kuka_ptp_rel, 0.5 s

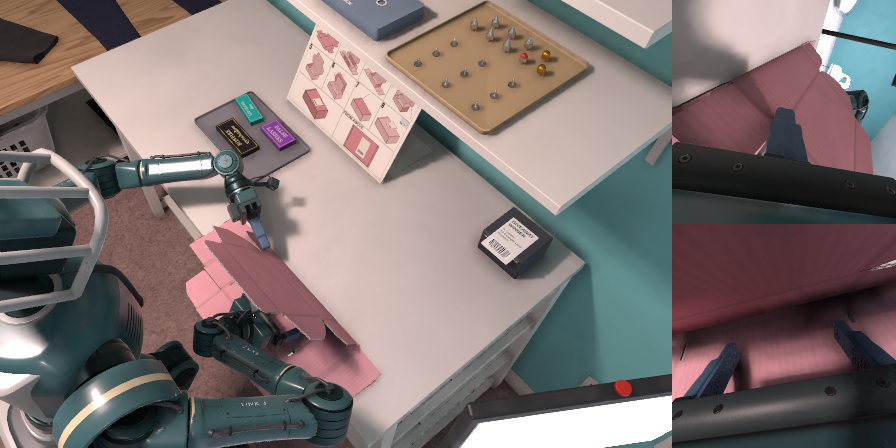R joints 70 30 -115 129 -4 -98 111, 415 -86 817, 87 1 -48, 1 -100 0, 110. L joints 45 38 -51 86 120 -70 13, 458 60 868, -17 -91 -38, -8 -37 93, 0. Torso joints 331. Base. Camera 138 -609 1965, 36 45 -81, 79 -62 0

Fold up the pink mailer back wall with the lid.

L: PTP_REL {A1 -0.02, A2 1.11, A3 -1.05, A4 2.66, A5 -2.43, A6 0.94, A7 2.01}
